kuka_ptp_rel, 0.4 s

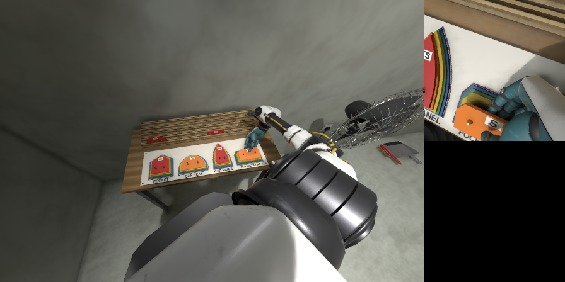R joints -4 55 73 84 -88 25, 258 -464 47, -48 75 -47, 54 -17 -82, 17, tips 16 30 124, 22 65 125, 4 60 124, -12 57 120, -27 62 109. Torso joints 427. Base. Head -37 55. Camera 48 -49 727, 46 -35 -82, -60 -80 0

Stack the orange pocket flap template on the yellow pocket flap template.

PTP_REL {A1 9.97, A2 -4.14, A3 -7.02, A4 -6.67, A5 -4.44, A6 -1.89}
GRIP(19.4)
SET_index({index_x -0.7, index_y -1.0, index_z -0.1})
SET_middle({middle_x -0.8, middle_y 3.1, middle_z 1.1})
SET_ring({ring_x -0.8, ring_y 5.7, ring_z 1.9})
SET_little({little_x 0.2, little_y 2.7, little_z -0.2})
